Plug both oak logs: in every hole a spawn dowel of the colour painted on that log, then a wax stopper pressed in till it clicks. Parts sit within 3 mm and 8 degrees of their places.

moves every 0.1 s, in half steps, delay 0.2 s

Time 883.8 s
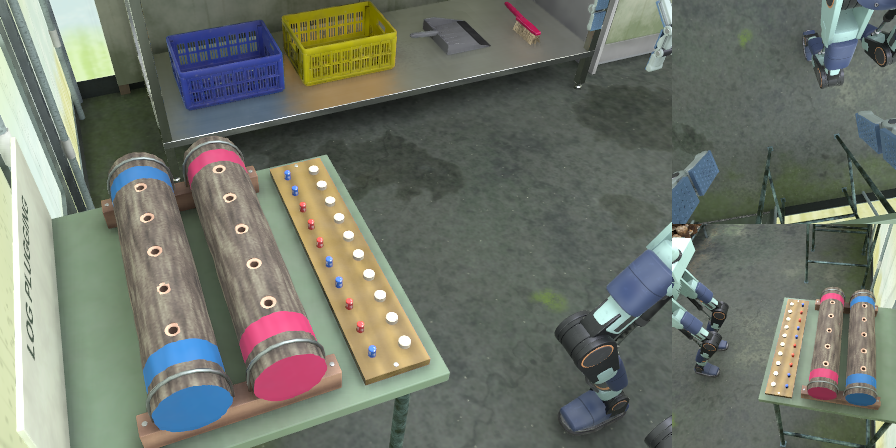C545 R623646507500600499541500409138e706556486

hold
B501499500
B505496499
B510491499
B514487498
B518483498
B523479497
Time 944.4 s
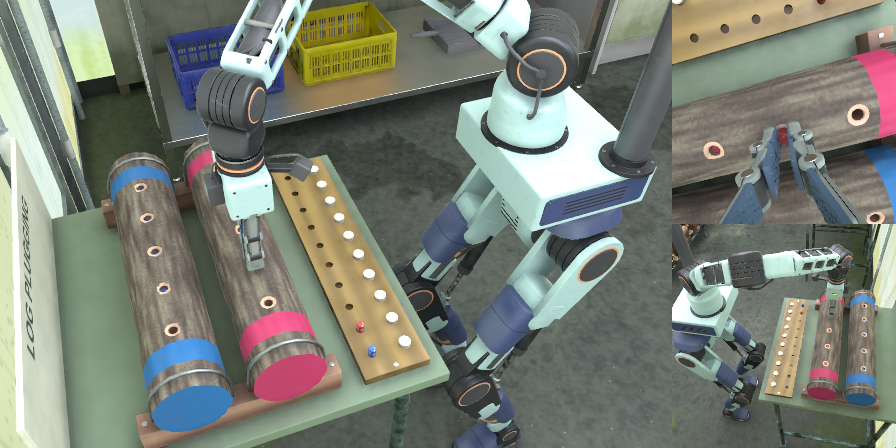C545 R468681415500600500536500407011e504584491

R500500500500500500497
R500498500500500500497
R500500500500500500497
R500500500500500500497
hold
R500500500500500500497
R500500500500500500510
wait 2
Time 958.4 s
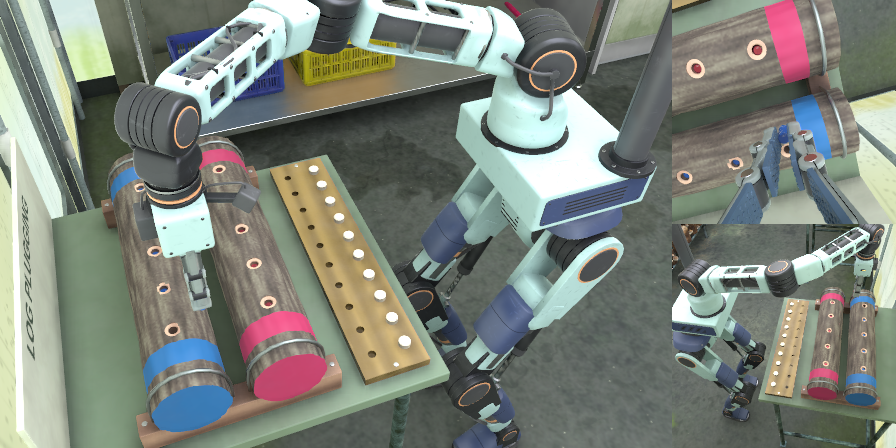C545 R454670387500600500535500406011e494607465

R500526500e499502503
R500532500
R500538500e496506502
R500540500e500498500
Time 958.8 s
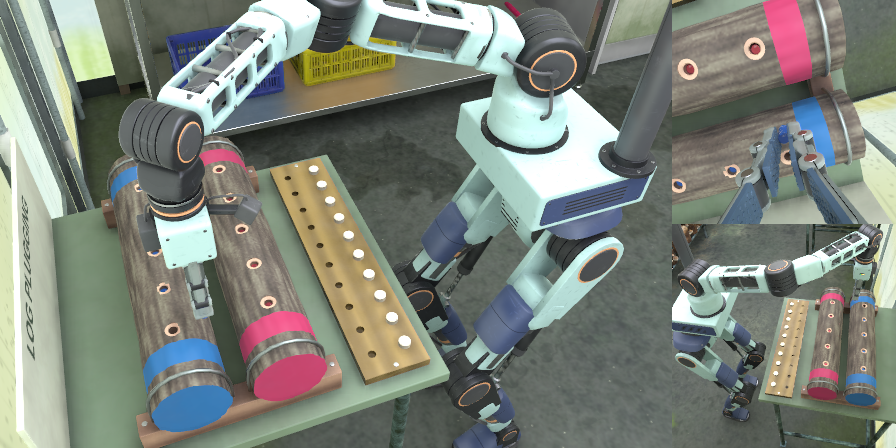C545 R454675387500600500535500406011e494607466

R500526500
R500508500
hold
hold
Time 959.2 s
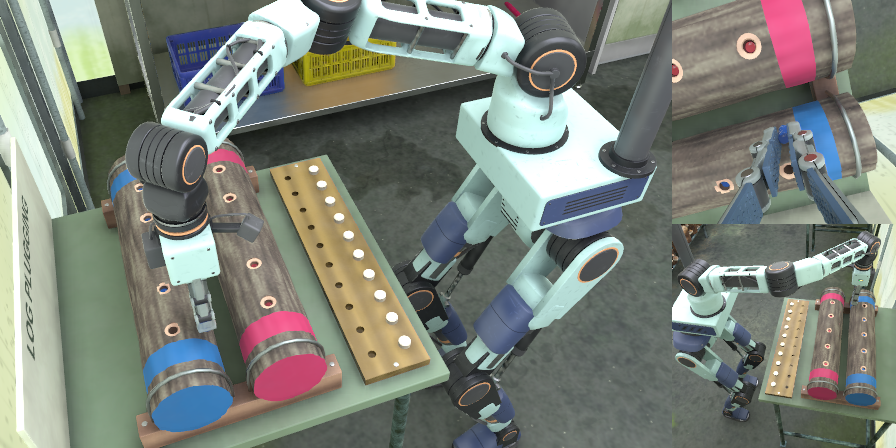C545 R454681387500600500535500406011e494607466

R500500500500500500510
hold
hold
hold
R500498500500500500511
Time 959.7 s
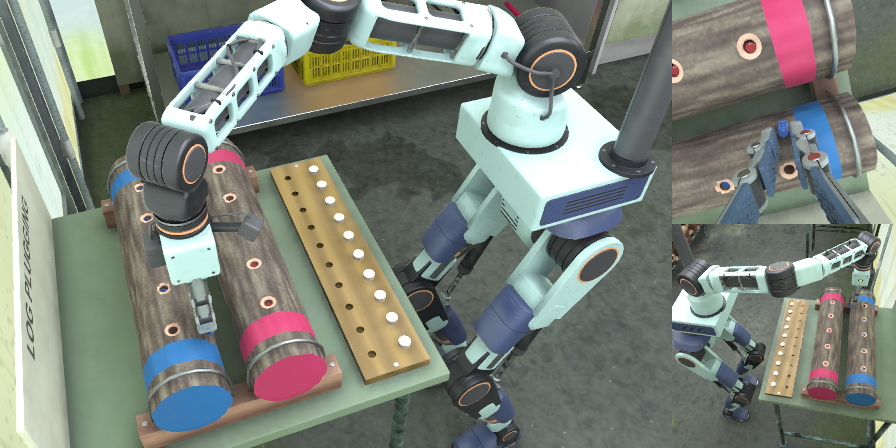C545 R454681387500600500535500406021e494607466

R502486499
R512474502
R537468506
R566470512
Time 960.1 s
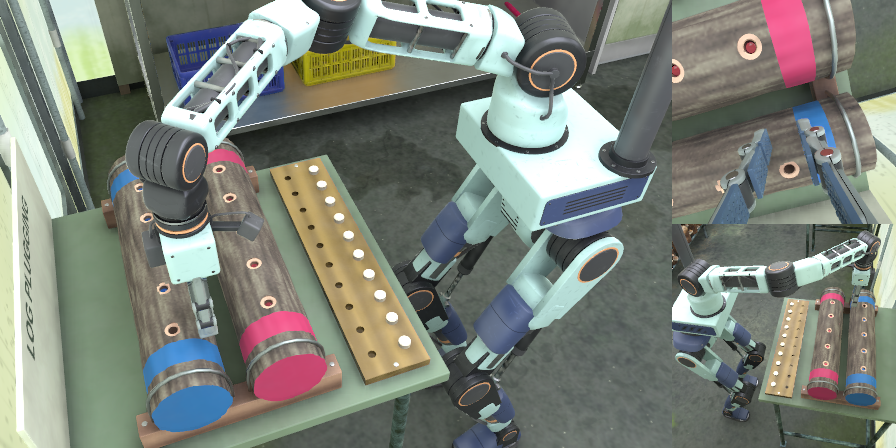C545 R454679387500600499535500406032e494606466

R589480515
R600490517
R605498517
R606504517e509478531
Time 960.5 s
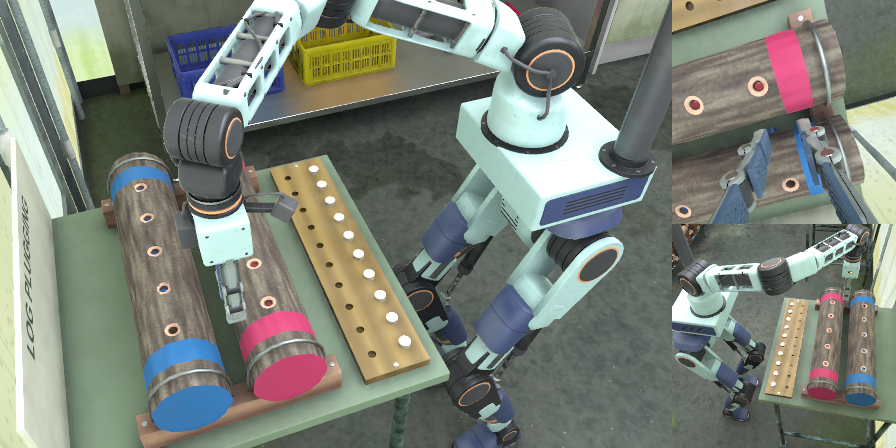C545 R470674389499600499534500406032e496597476

R606510517e508482525
R606512517e508484518
R606516517
R604518516
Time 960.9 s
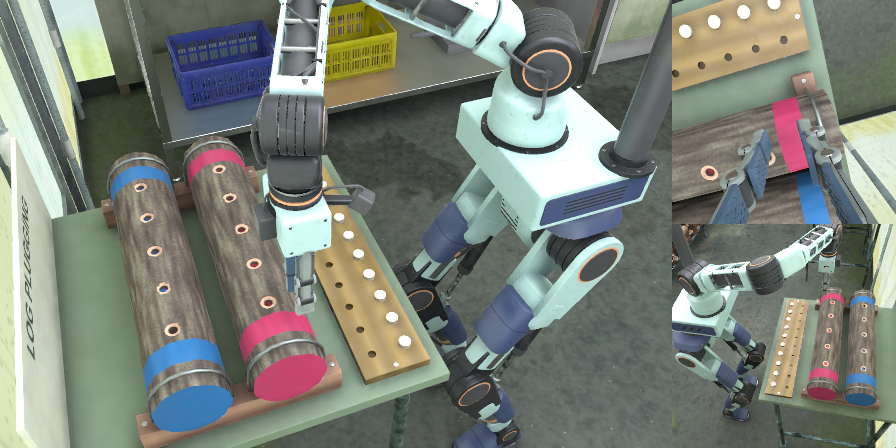C545 R493675393499600499534500406032e499592482

R604524516
R602530516e502494490
R599540515e499502483
R592550514e497504473
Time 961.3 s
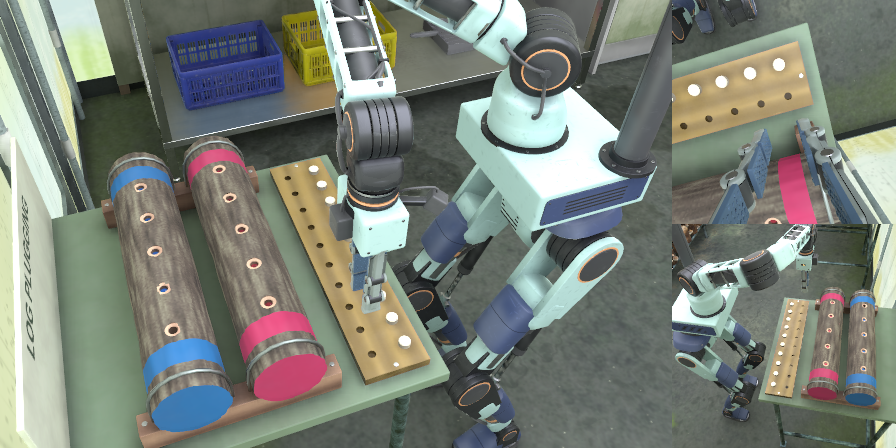C545 R516679397499600500534500406032e501588481

R578564511e494512464
R562574509e491522458
R542574507e489528463
R521566504
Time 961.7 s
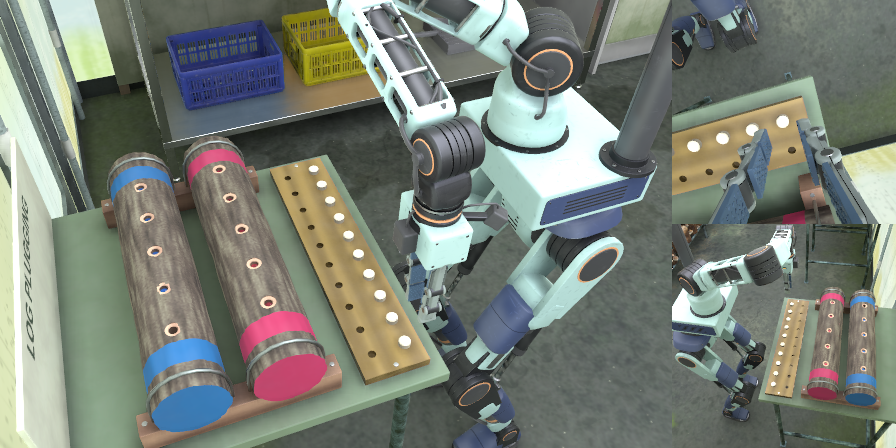C545 R535691400499600500534500406032e500590473

R507548501
R503530501
R500512500
hold
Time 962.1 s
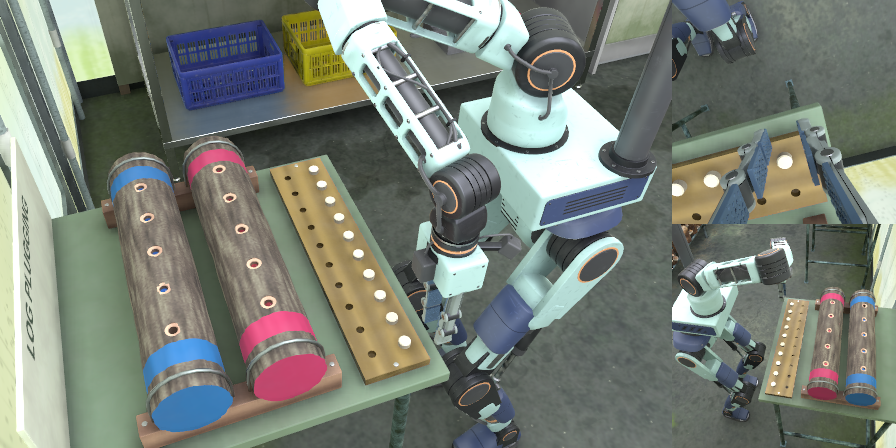C545 R539704401500600500534500406032e498595468

hold
R500500500
R497502499
R482510499
R467520499
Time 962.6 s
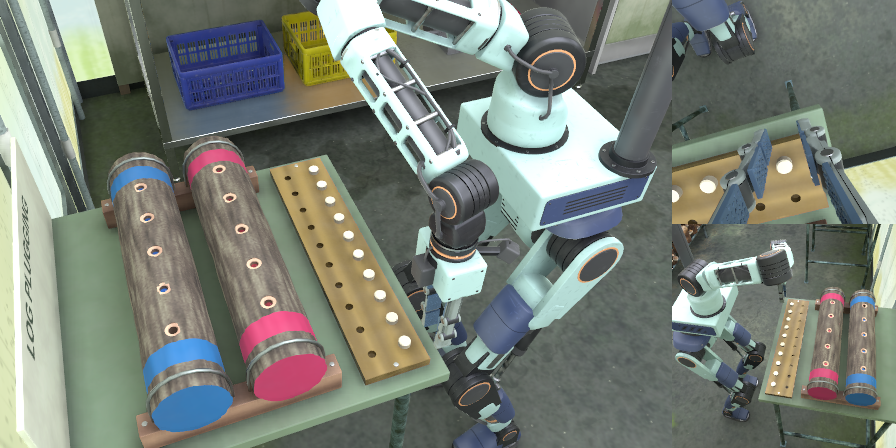C545 R539705401500600500534500406032e498595468

R474520500
R491514499
R499506498
hold
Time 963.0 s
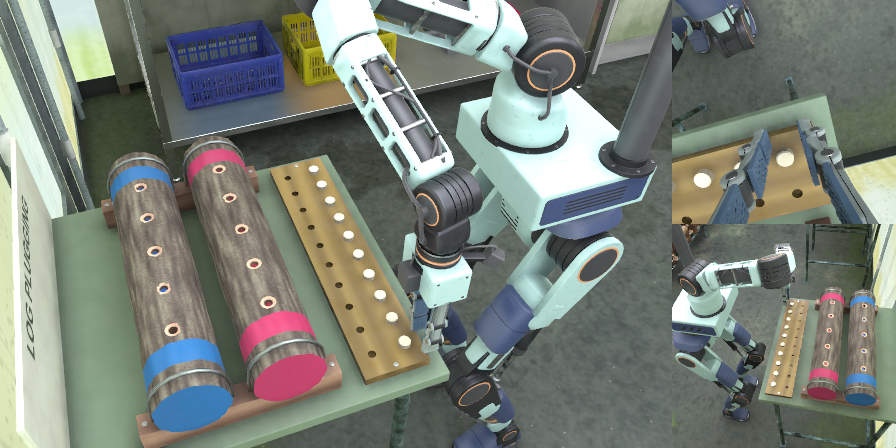C545 R535709401500600500534500406032e497598469

hold
R500500500500500500468
hold
hold
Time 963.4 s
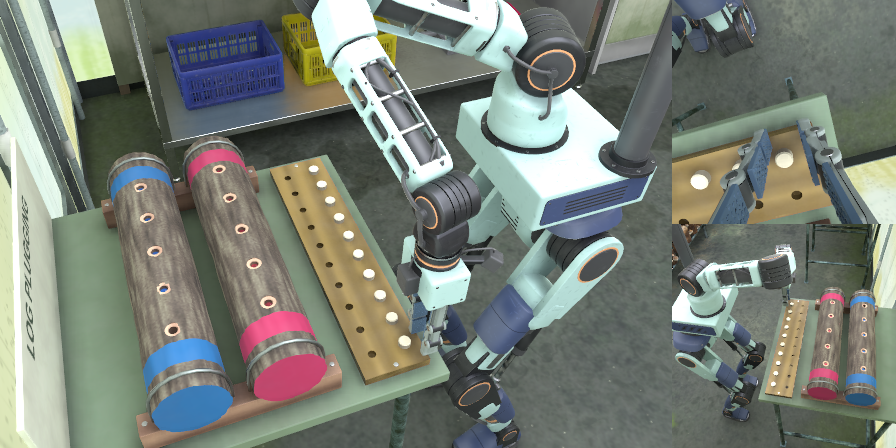C545 R535709401500600500535500406032e497598469

hold
hold
hold
hold
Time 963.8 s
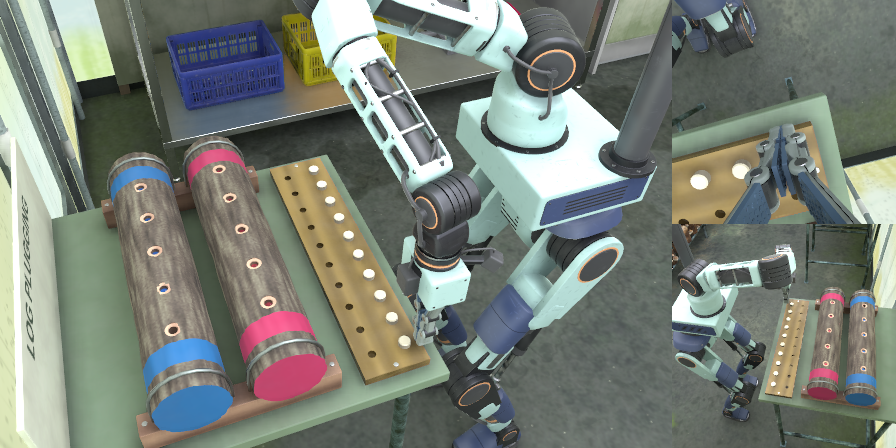C545 R535709401500600500535500406000e497598469

hold
R500488500500500500540
R498472501500500500540
R489450500500498500540
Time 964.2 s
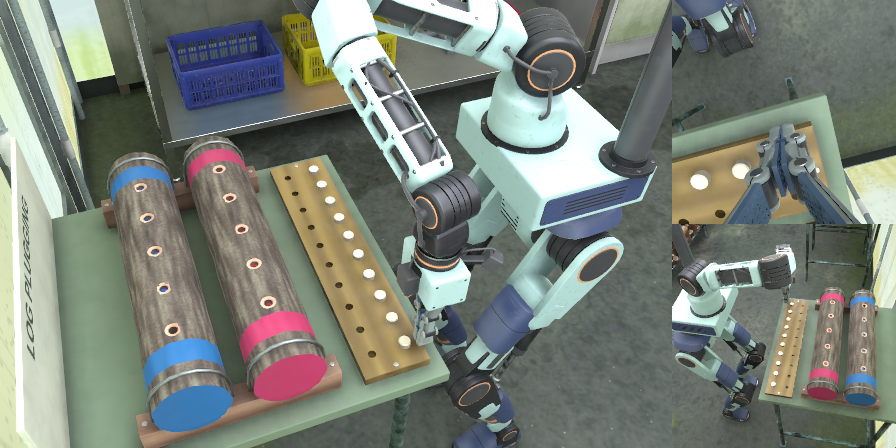C545 R535708401500600500534500406000e497597470

R478434498500498500539e509472533
R457428496e508476540
R435430494e509482542
R420440494e505490539
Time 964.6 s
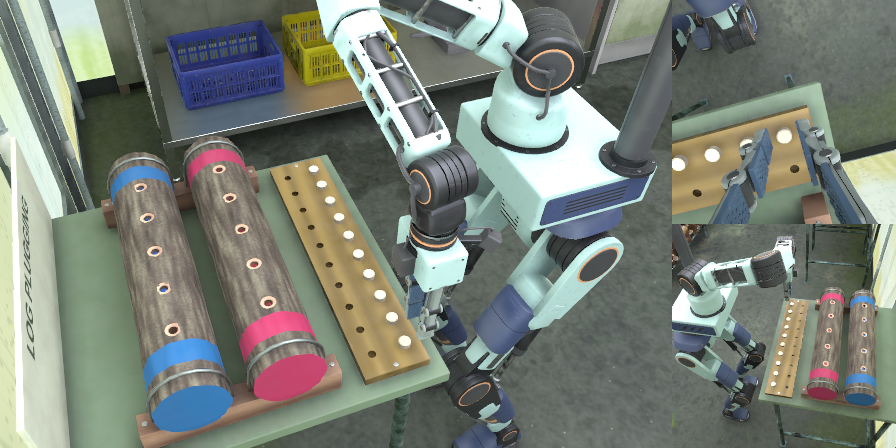C545 R529695400500600499535499406044e499591476

R413450493e501498530
R406458493e499504520
R402464493e498506512
R401468491e495508504
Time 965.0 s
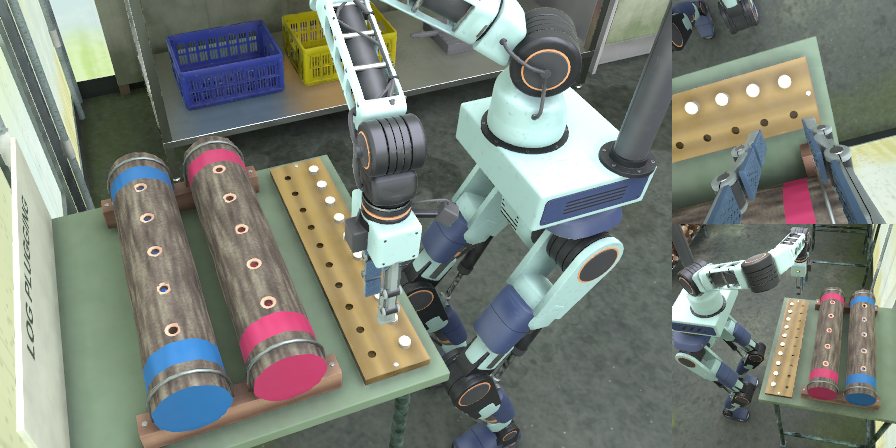C545 R511683399500600499535499406044e499591484

R401472491e494512496
R402478493501500502500e494514490
R400480494e491516484
R399482492
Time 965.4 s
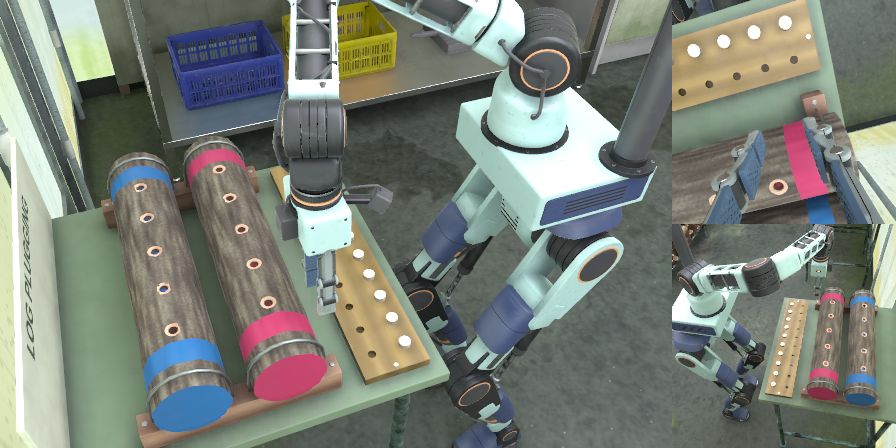C545 R489677397501600500535499406044e498594484

R398486490
R399488492
R406492491
R419500492
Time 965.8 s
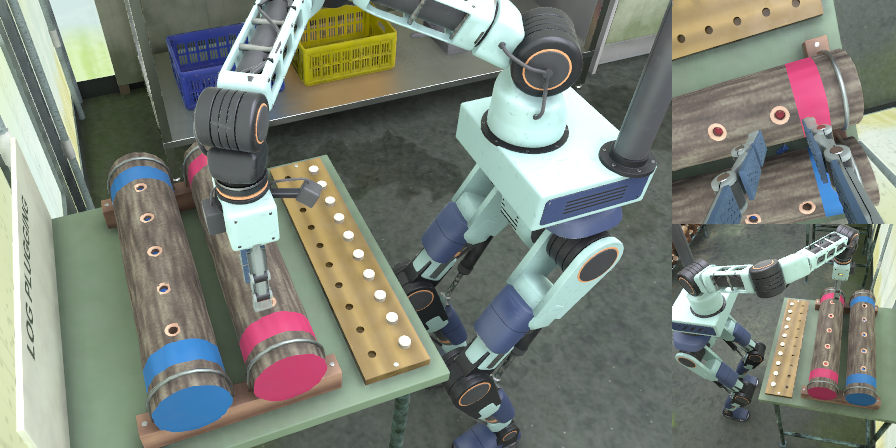C545 R467674395501600500535500406044e496598478

R437506494
R460512497501498502500
R480514498
R490508498
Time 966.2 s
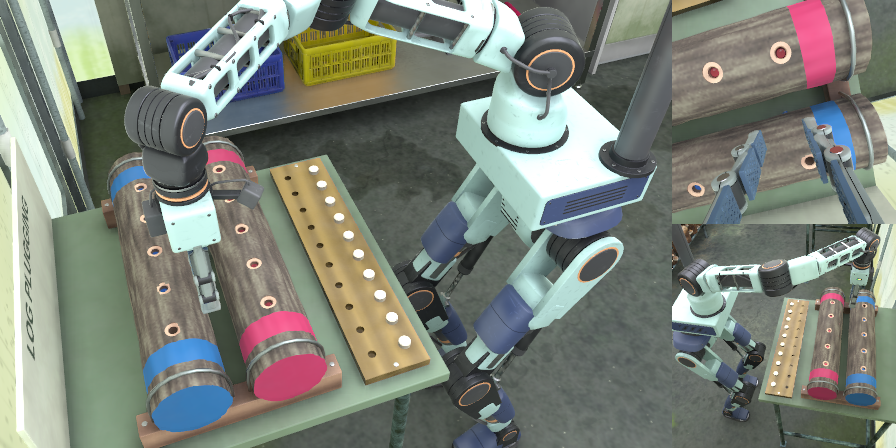C545 R452675394501600500536500407044e495602471

R497502499
hold
hold
R508506503498500505492
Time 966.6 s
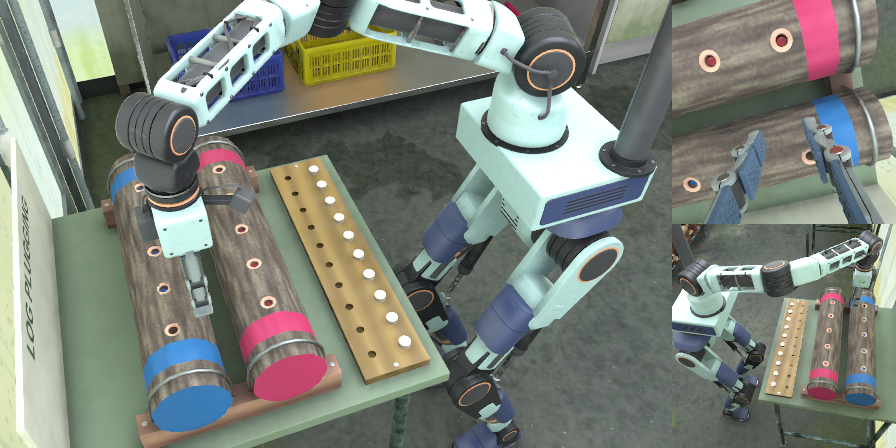C545 R451676394500600500536500407044e494603470

R518512506498500510500
R528518510495500515500
R534522510493500516500e505484554
R529518512495500513500e505488543
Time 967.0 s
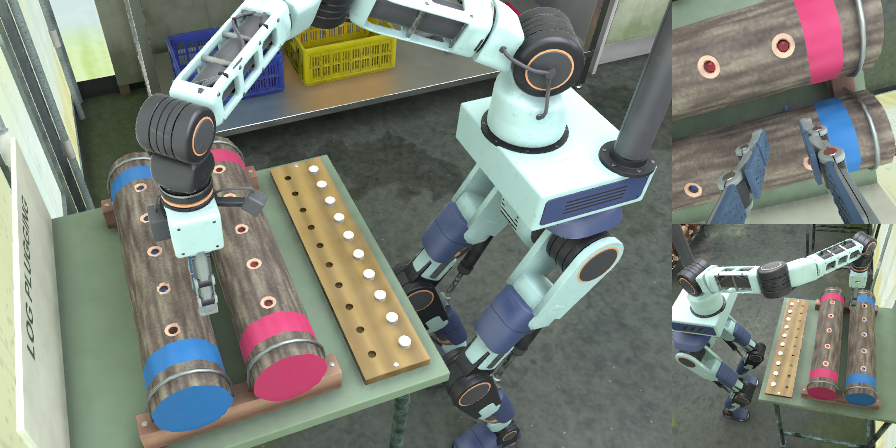C545 R455678395493600498536501407036e495600477

R520514507497500508500e503496527
R510508502497500503500e501498513
hold
hold
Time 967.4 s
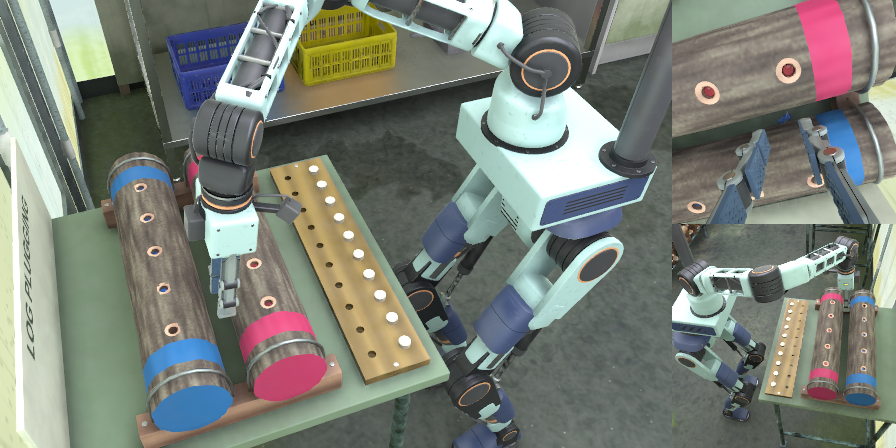C545 R460682396486599495536500407036e496599483

hold
R498510501500500500504
R495524504
R492536506
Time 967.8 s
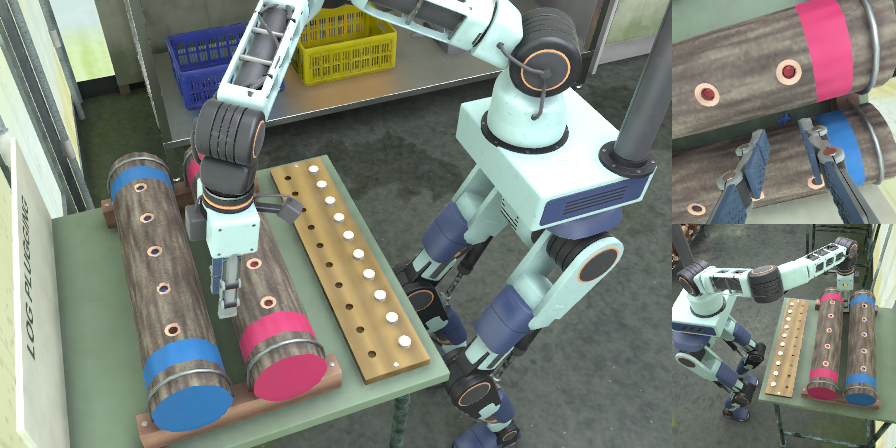C545 R459682397486599495536500407036e496599484

R492542506501500497500
R491544504
R492544501
R494542500
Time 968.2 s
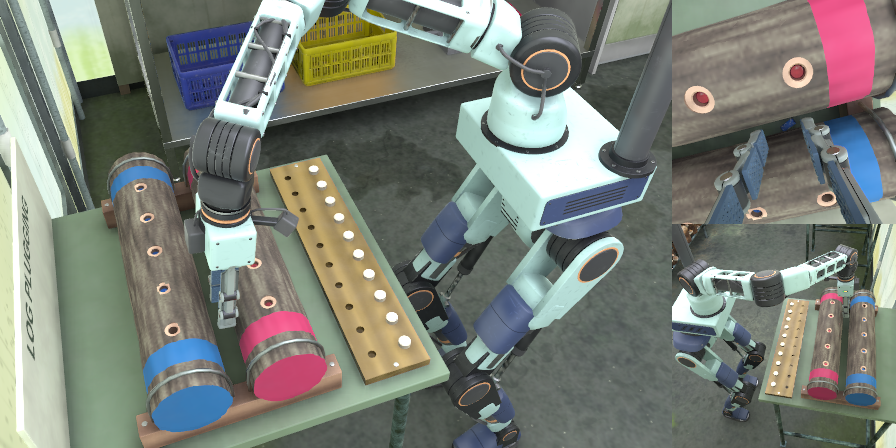C545 R458691397487599495536500407040e494603483

R493540499
R495540498
R496540500e496512491
R495536498e501498487
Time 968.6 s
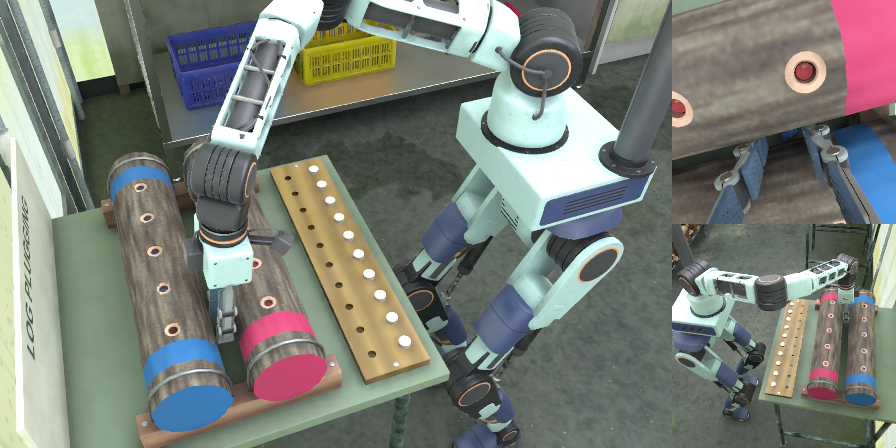C545 R456700397487599495536500407040e492608482

R495534498499500503500
R495532498498500505500
R495528498498500505500
R495524498498500505500
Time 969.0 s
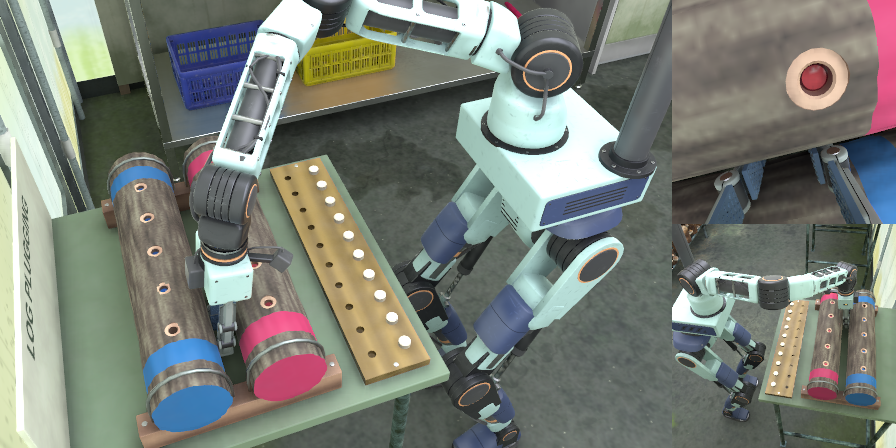C545 R455708397485599494536500407040e492609480

R496520495498500505500
R495518498498500505500
R495516498498500505500
hold
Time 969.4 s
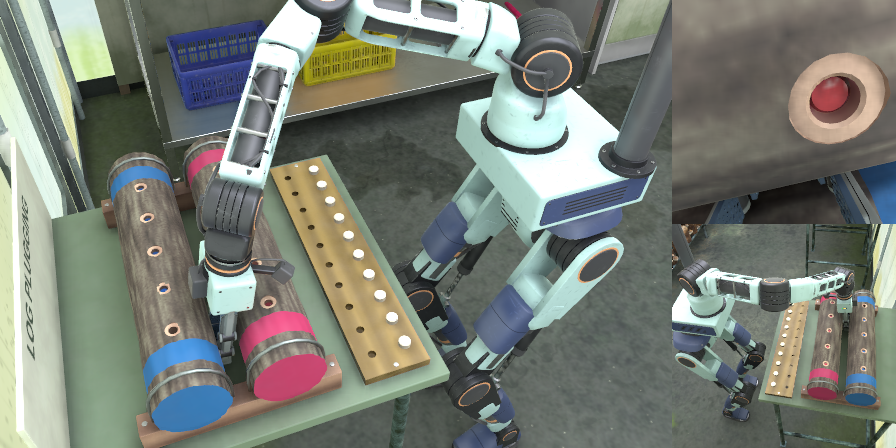C545 R454713396482598493536500407040e492611479

R500502500
hold
hold
R497502499499500503500
R496506500
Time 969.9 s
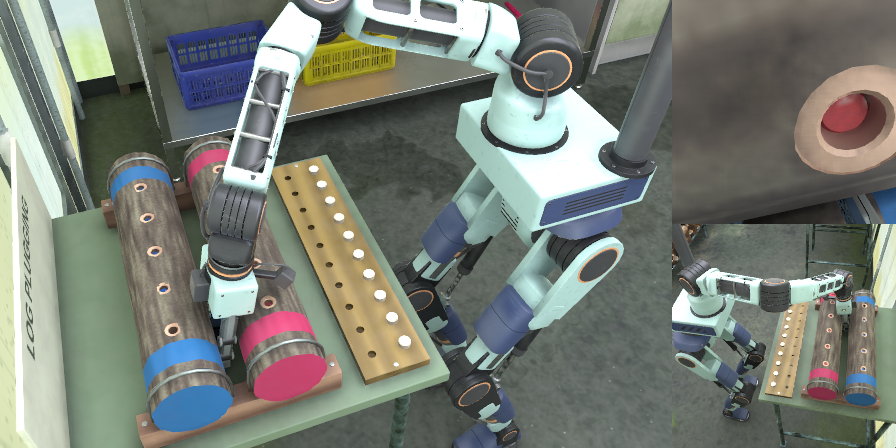C545 R454714396480598493536500407040e492611480

R496506500498500505500
R497506499498500505500
hold
hold
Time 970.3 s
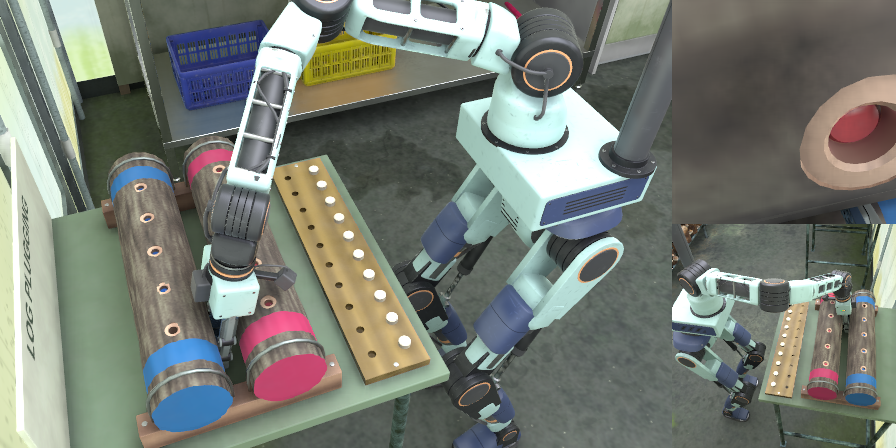C545 R453714396477597491536500407040e492611480

R497502499501500502500
R497500499500500504500
R498500501
R498500501499500503500
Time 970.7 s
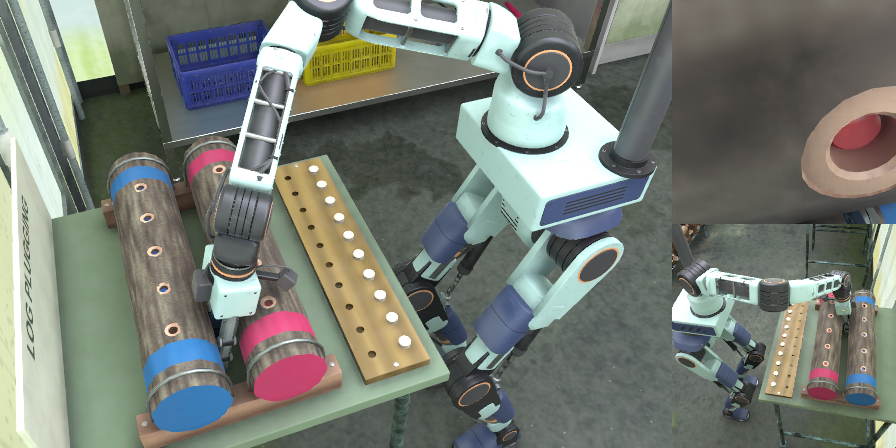C545 R453714396476597491536500407040e492610480

R498500501499500503500
hold
hold
R499500503
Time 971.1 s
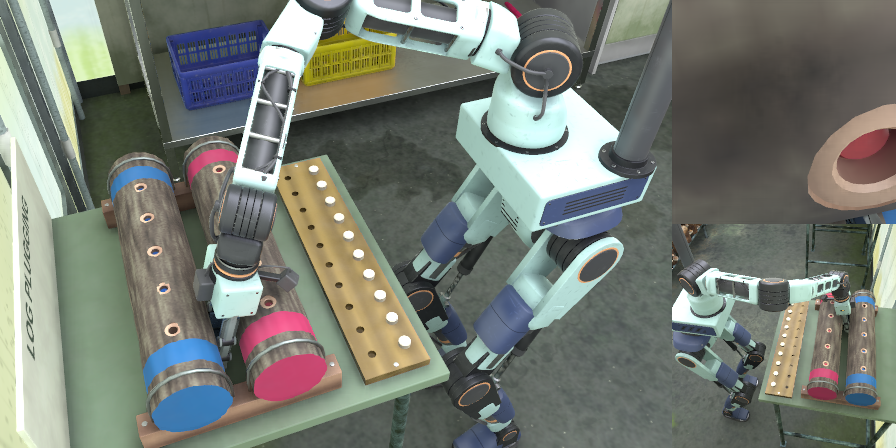C545 R453714396474596490536500407040e492610480

R498500505
R497500508
R497500508
R499500507
R500500504501500497500
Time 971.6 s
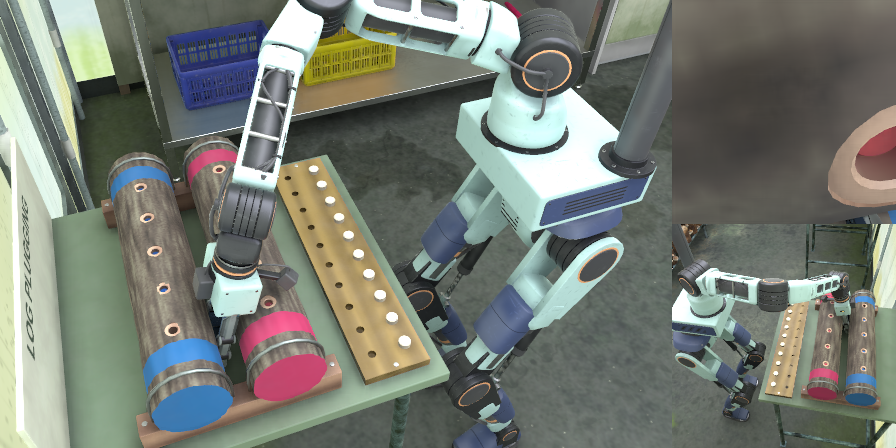C545 R452714397474596490536500407040e492610481

R502500506502500495500
R502500506501500493500
R499500509501500493500
R501500508503500492500
